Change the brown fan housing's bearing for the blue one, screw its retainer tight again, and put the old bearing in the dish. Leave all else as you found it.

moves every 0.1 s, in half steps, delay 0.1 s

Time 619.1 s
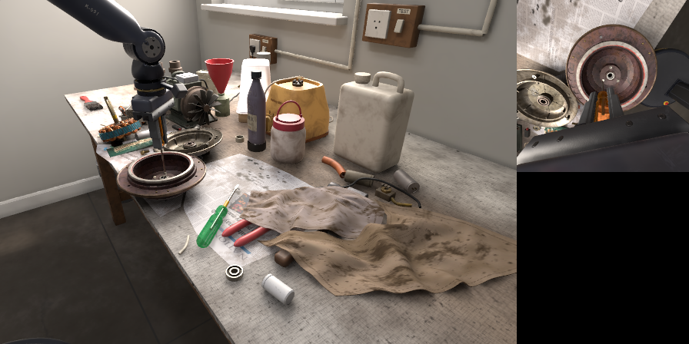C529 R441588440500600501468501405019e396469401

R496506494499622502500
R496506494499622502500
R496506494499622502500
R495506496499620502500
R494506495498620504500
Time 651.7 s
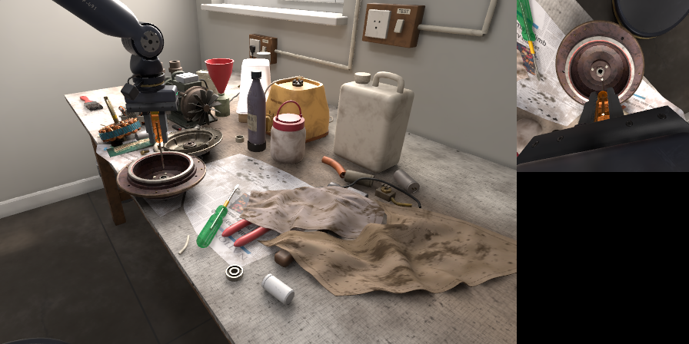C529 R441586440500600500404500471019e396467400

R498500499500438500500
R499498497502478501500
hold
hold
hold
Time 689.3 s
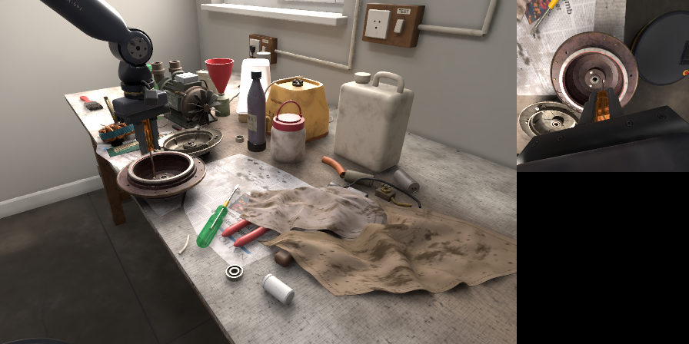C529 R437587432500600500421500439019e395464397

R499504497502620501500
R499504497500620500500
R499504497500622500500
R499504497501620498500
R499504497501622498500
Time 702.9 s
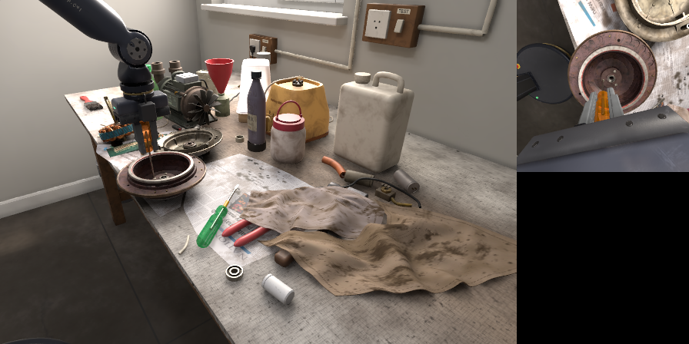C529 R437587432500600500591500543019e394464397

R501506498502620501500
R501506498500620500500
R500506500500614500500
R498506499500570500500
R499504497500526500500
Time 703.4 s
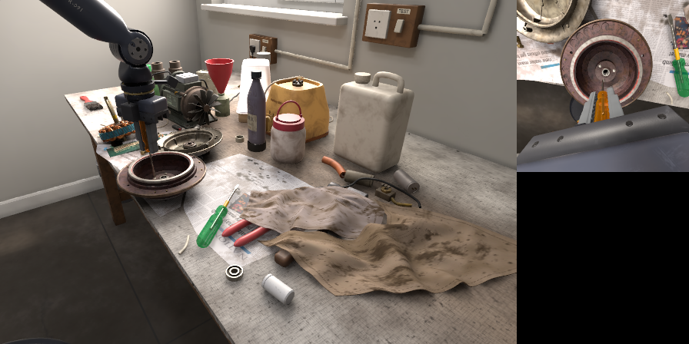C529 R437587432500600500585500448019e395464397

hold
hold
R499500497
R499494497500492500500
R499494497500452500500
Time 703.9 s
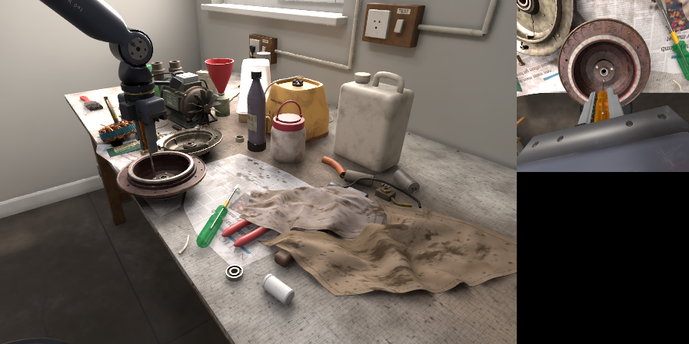C529 R437587432500600500579500439019e395464397

R498496499501406498500
R496498498500388500500
R497498496500384500500
R500498496502382501500
R500498496502382501500
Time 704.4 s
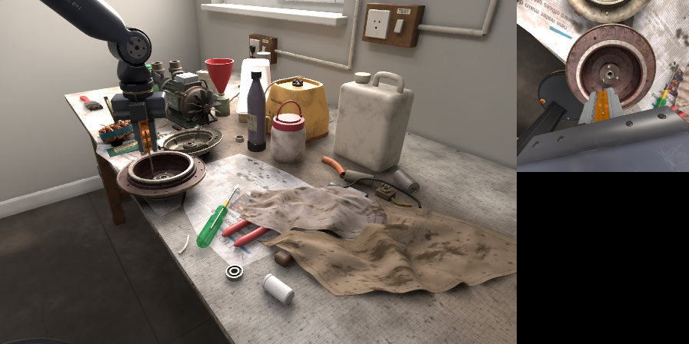C529 R437587432500600500597500526019e394464397

R499498497500382500500
R499498497500382500500
R499498497500380500500
R499500497500382500500
R501500498500382500500
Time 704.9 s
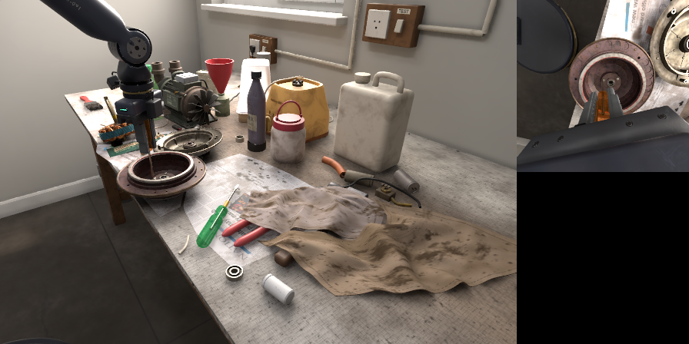C529 R437587431500600500518500598019e394463397

R501498498500382500500
R501498498500382500500
R501498498500382500500
R501498498500382500500
R501498498500382500500
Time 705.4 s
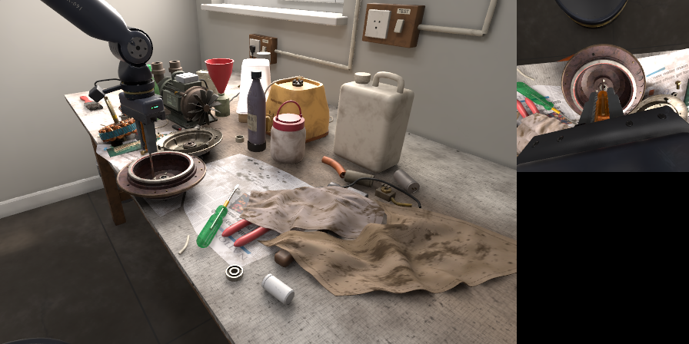C529 R437587431500600500420500560019e395464397

R499498497500382500500
R499500497500382500500
R500498500502382501500
R500498500502382501500
R498498499501382498500
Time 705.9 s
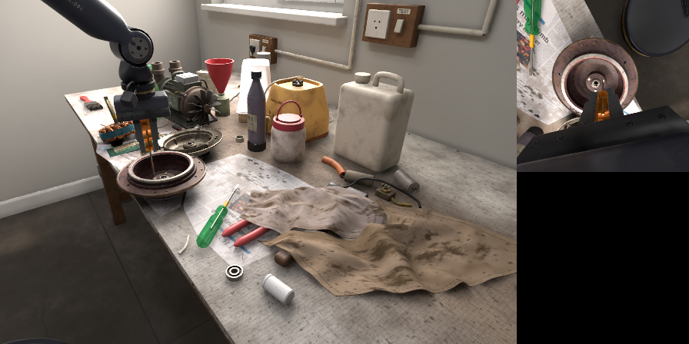C529 R437587432499600500411500454019e395464397

R498498499501380498500
R497498501500382500500
R498498499500382500500
R498500499500382500500
R498500499500390500500
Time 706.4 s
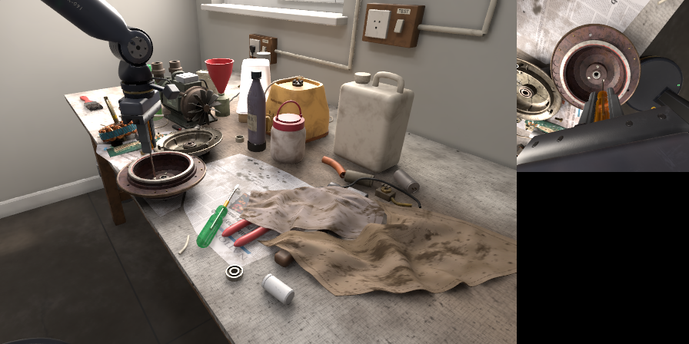C529 R437587432500600500514500401019e394464397

R498504499500432500500
R499508497500484500500
R501506498500546500500
R502506496501594498500
R502506496501616498500
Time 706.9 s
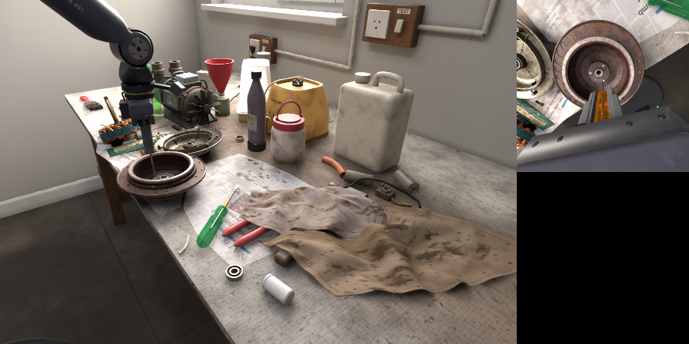C529 R437587432500600500509500400019e395464397

R502506496500620500500
R500506496500620500500
R500506496500620500500
R500506496500620500500
R500506496498622499500
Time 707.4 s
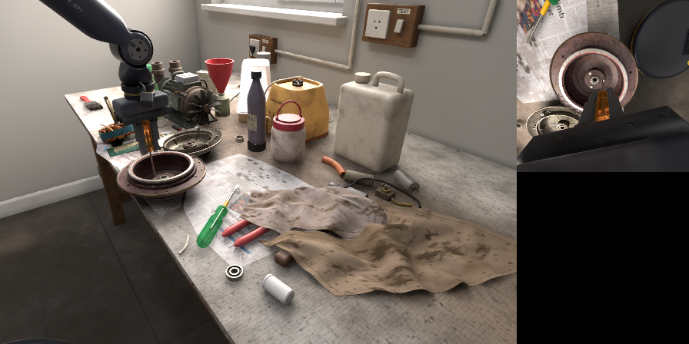C529 R437587432500600501414500448019e395464397

R500506496498620499500
R500506496498620499500
R498506495500620500500
R498506495500622500500
R497506496500620500500
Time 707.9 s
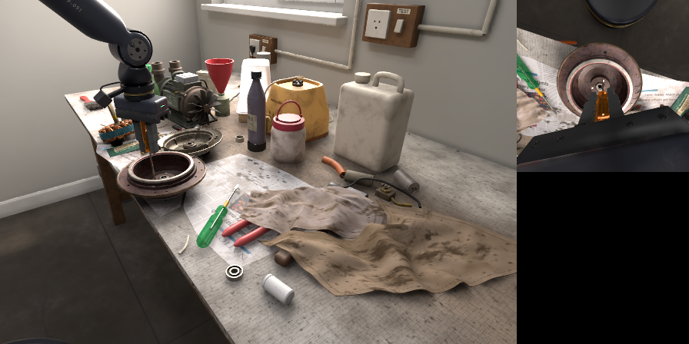C529 R437588431500600501416500555019e395464397

R497506496497620501500
R497506496497620501500
R497506496499622502500
R497506496500620500500
R496506498500620500500
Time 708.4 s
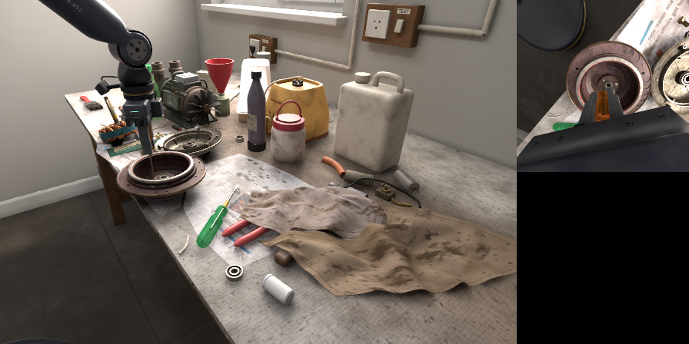C529 R437588432500600500502500600019e395464397

R498506499499620502500
R498506499499622502500
R498506499500622500500
R498506499500622500500
R498506499500620500500
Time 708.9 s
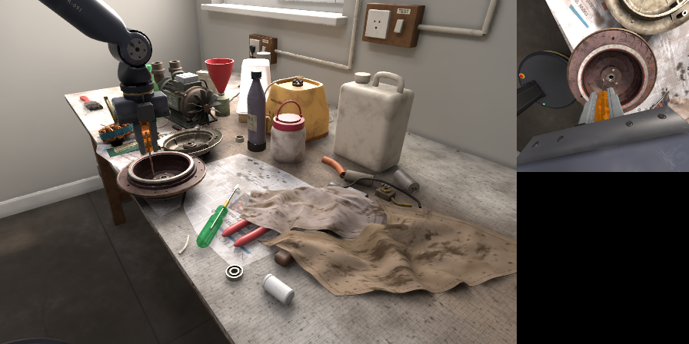C529 R437588432500600500595500531019e395464397

R498506499500620500500
R501506498502620501500
R501506498502612501500
R498506499500572500500
R498506499
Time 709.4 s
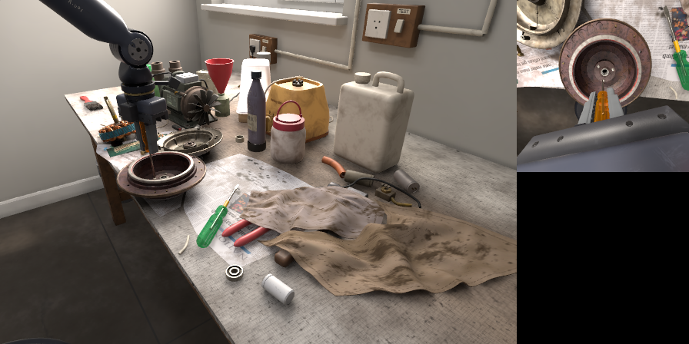C529 R437588432500600500582500443019e395464397

hold
hold
R499500497
R499494497502494501500
R499494497500452500500
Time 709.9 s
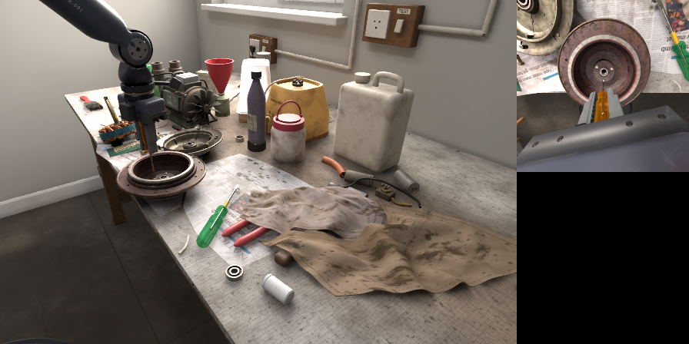C529 R437587432500600500580500440019e395464397

R499496497500406500500
R498498499500388500500
R499498497500384500500
R497498496500382500500
R497498496502382501500
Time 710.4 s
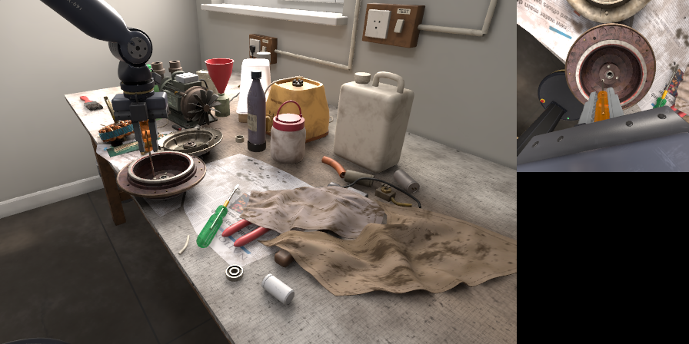C529 R437587432500600500597500526019e394464397

R499498497502382501500
R500498496500384500500
R499498497500382500500
R499500497500382500500
R501500498500382500500
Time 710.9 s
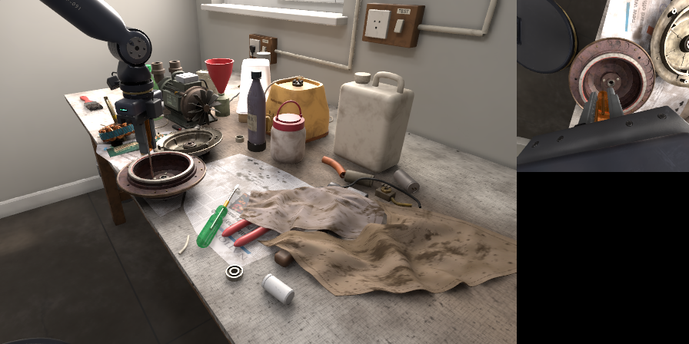C529 R437587431500600500507500600019e394464397

R501498498500382500500
R501498498500382500500
R501498498500382500500
R501498498500384500500
R501498498500382500500
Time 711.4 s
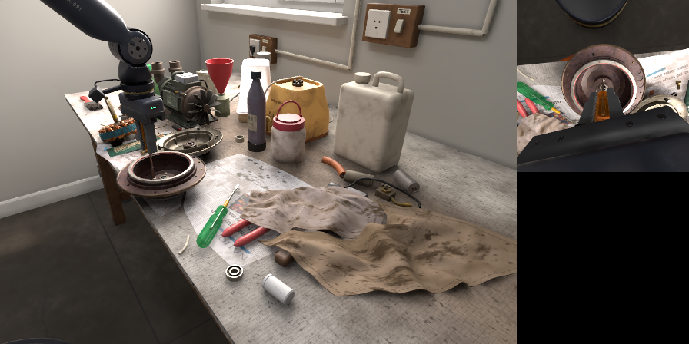C529 R437587431500600500414500550019e395464397

R501498498500382500500
R498500499500382500500
R498500499500382500500
R500498500500382500500
R500498500500382500500
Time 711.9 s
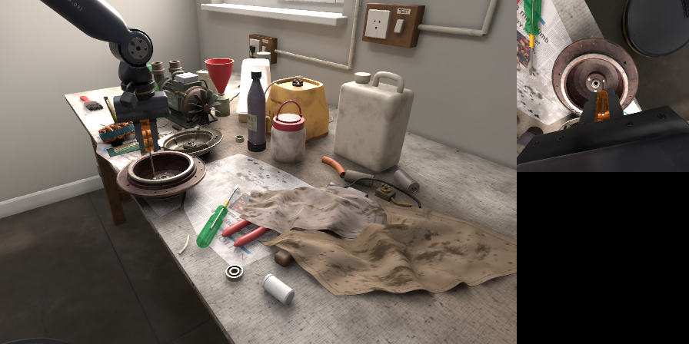C529 R437587431500600500411500454019e395464397

R498498499500382500500
R498498499502382501500
R498498499502382501500
R498498499500382500500
R498500499501390498500
